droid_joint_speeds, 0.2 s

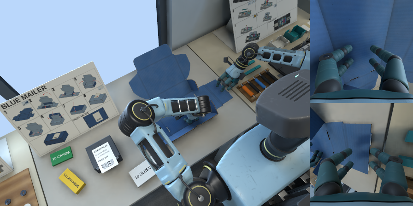R joints 68 73 -80 104 -73 67 -66, 442 -252 807, 0 48 -88, 0 -88 -48, 39, tips 18 -28 131, 19 28 131, -19 28 131, -19 -28 131. L joints 108 12 -120 116 -112 65 109, 420 0 809, 41 -1 -91, 91 -3 42, 39, tips 19 27 131, 19 -28 131, -19 -28 131, -19 28 131. Torso joints 603. Base. Camera 22 344 1752, 48 -22 -85, -51 -86 -6

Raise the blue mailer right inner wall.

[0.00, -0.08, 0.00, 0.03, -0.05, -0.03, 0.11, 0.64, 0.000, 0.000, 0.000, 0.000, 0.000, 0.000, 0.000, 0.000, 0.000, 0.000, 0.000, 0.000, 0.00, 0.00, 0.00, -0.01, 0.00, 0.00, -0.01, 0.43, 0.000, 0.000, 0.000, 0.000, 0.000, 0.000, 0.000, 0.000, 0.000, 0.000, 0.000, 0.000, 0.000, 0.000, 0.000, 0.00]
